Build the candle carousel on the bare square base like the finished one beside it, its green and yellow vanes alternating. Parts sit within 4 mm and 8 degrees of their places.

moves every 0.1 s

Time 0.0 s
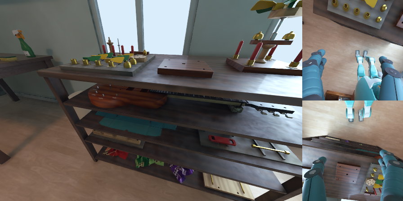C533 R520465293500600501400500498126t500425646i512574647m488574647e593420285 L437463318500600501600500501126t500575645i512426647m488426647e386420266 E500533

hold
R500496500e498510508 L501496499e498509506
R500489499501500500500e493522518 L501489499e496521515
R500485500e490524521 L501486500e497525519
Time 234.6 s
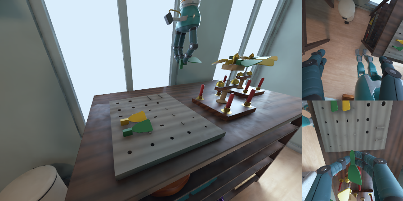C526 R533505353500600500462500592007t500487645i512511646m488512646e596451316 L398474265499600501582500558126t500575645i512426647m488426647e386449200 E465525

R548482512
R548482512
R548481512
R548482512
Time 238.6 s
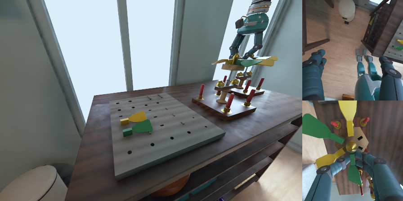C526 R598506370500600502465499594009t500486645i512511646m488512646e618446296 L398474265499600501582500558126t500575645i512426647m488426647e386449200 E465525

R500503500t500498500i500503500m500503500
R500502500t500497500i500504500m500504500
Rt500495500i500506500m500505500
hold
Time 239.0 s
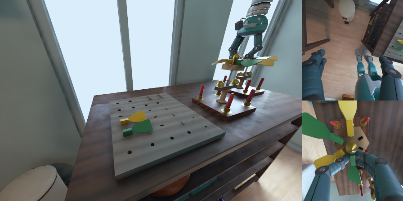C526 R598507370500600502465499594016t500483645i512515647m488516646e618446296 L398474265499600501582500558126t500575645i512426647m488426647e386449200 E465525

Rt500497500i500504500
R500498500t500496500i500504500m500504500
R500490500
R499479500
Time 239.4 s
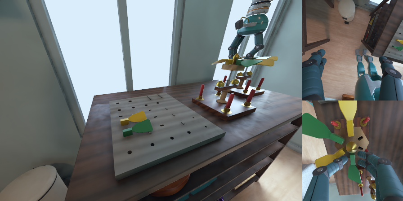C526 R598505370500600501465499594025t500478645i512520647m488520646e618446296 L398474265499600501582500558126t500575645i512426647m488426647e386449200 E465525

R495465498
R489459495
R474468490
R460485485
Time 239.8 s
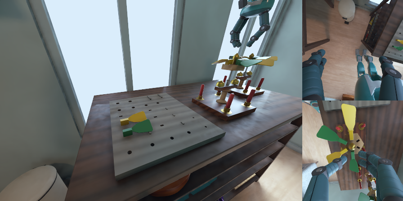C526 R592490367500600502465498594027t500478645i512521647m488521646e617444297 L398474265499600501582500558126t500575645i512426647m488426647e386449200 E465525

R454501483
R453513483
R453519483
R453520483499499500500
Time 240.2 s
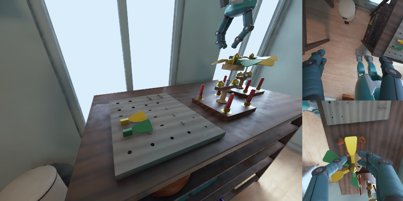C526 R572494360500600502465498594027t500477645i512521647m488521646e616445299 L398474265499600501582500558126t500575645i512426647m488426647e386449200 E465525

R453520483
R454521483
R454521483
R454521483e482509518
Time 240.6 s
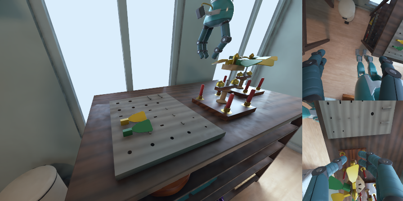C526 R552503352500600501464499593027t500477645i512521647m488521646e610449305 L398474265499600501582500558126t500575645i512426647m488426647e386449200 E465525

R454520484e479508520
R454520483500499500500
R454520483
R454520483
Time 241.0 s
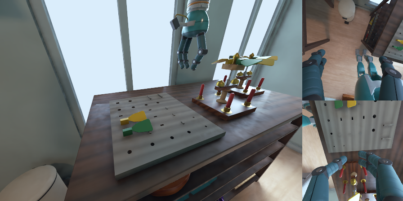C526 R532511345501600501464499593027t500477645i512521647m488521646e600453314 L398473266499600501582500558126t500575645i512426647m488426647e386448200 E465525

R454520483499499501500
R454521483
R453521484
R453520484500500500500
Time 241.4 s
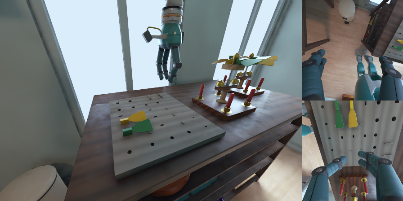C526 R511520338500600500463500593027t500477645i512521647m488521646e585460323 L398473265499600501582500558126t500575645i512426647m488426647e386449200 E465525

R454520483e458513512
R454520483500499500500
R455522484
R456526484
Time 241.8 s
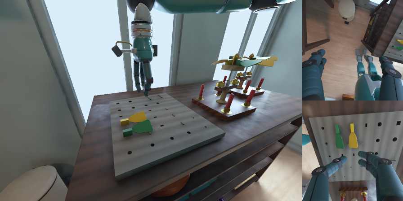C525 R490529331501600500462500593027t500477645i512521647m488521646e565466328 L397473267499600501582500557126t500575645i512426647m488426647e385448201 E465525

R459529485
R465532487
R478531492
R490525496
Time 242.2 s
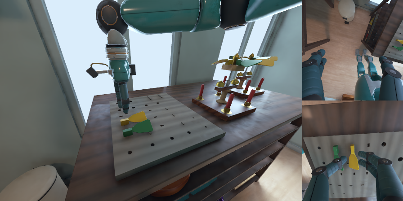C526 R477543325501600500462500592027t500477645i512521647m488521646e551476327 L398474265499600501582500558126t500575645i512426647m488426647e386449200 E465525

R497514499
hold
hold
hold
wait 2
